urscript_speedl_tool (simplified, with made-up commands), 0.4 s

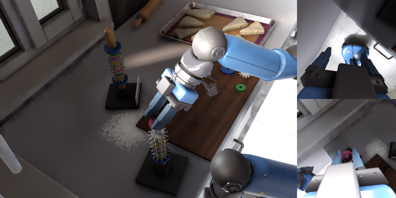R -43 559 468, -61 74 -27, -41 0 91, 34. L 104 736 293, 0 100 0, 14 0 99, 94. Base. Camera 818, -7 72 69, 99 10 0

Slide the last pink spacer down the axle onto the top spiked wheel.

right: speedl(in_tool([-0.030, 0.000, 0.029, 0.00, 0.00, 0.00]), a=5)
right: rq_move(255)
left: speedl(in_tool([0.000, 0.000, 0.000, 0.00, 0.00, 0.00]), a=5)
left: rq_move(0)
set_base([0.000, 0.000, 0.000])
